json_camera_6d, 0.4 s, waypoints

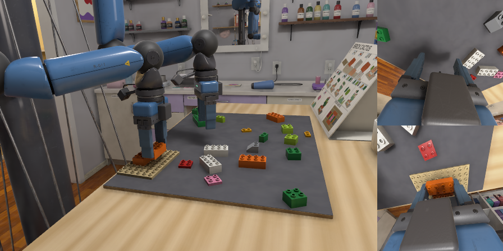R -85 56 737, 4 96 29, -37 28 -88, 62. L 54 -14 874, 4 95 30, 20 28 -94, 75. Base. Camera 321, -5 -95 -29
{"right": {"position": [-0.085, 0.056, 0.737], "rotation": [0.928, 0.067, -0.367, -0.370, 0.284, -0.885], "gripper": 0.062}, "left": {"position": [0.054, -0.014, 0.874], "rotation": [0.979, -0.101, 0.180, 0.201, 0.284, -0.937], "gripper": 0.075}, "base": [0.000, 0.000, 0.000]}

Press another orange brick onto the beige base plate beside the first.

{"right": {"position": [-0.086, 0.071, 0.742], "rotation": [0.928, 0.066, -0.367, -0.370, 0.285, -0.884], "gripper": 0.053}, "left": {"position": [0.054, -0.014, 0.874], "rotation": [0.979, -0.102, 0.180, 0.201, 0.284, -0.937], "gripper": 0.075}, "base": [0.000, 0.000, 0.000]}
